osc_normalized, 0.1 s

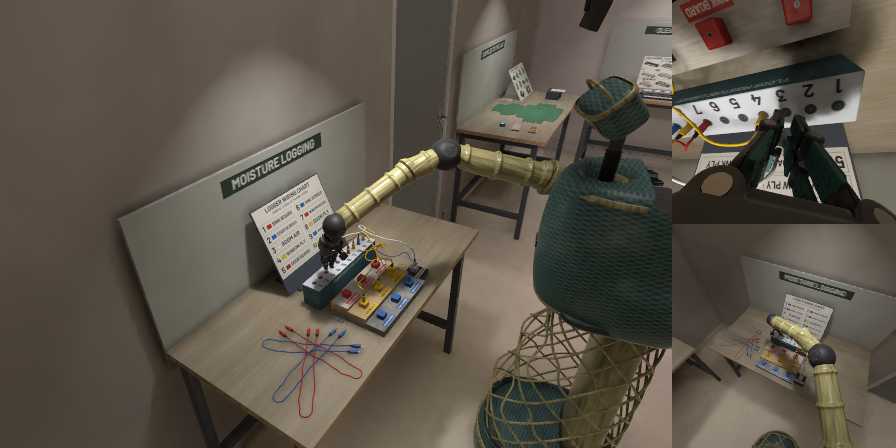R 927 199 163, 30 -25 -92, 66 76 1, 11. Base. Camera 300 1427 1166, 36 -77 -52, -92 -40 -5

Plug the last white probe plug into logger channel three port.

[-0.013, 0.008, -0.031, 0.005, 0.005, 0.000, 1.00, 0.000, 0.000, 0.000]
